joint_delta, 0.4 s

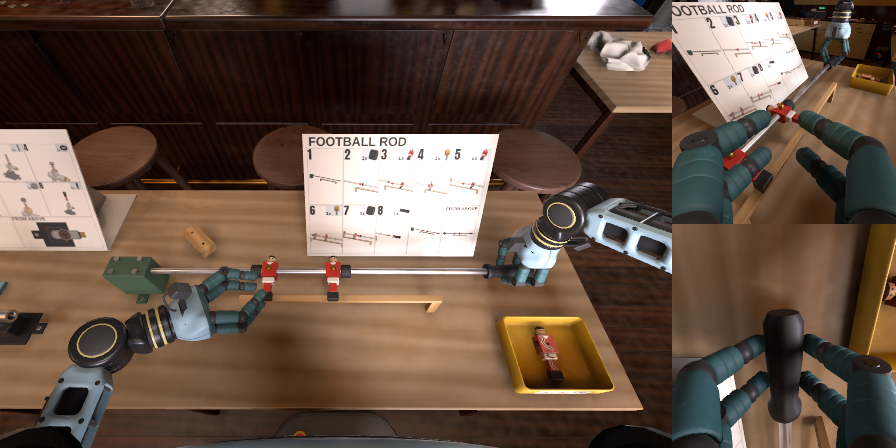R joints 62 70 -89 95 77 -65 -153, 434 -387 81, 0 0 -100, -100 1 0, 25, tips 19 -21 130, 19 21 131, -19 20 131, -19 -20 131. L joints -38 17 11 125 94 -59 7, 346 145 174, 49 -83 -27, -86 -51 0, 22, tips 19 19 131, 19 -19 131, -19 -19 131, -19 19 131. Torso joints 821. Base. Head 0 54. Camera 124 -1 691, 58 0 -81, 0 -100 0

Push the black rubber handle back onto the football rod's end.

R498463502538467482579485t500514495i500477491m500479491r500521492 L500500500500500500500501i500500500m500500500r500500500 B500500500 E500499
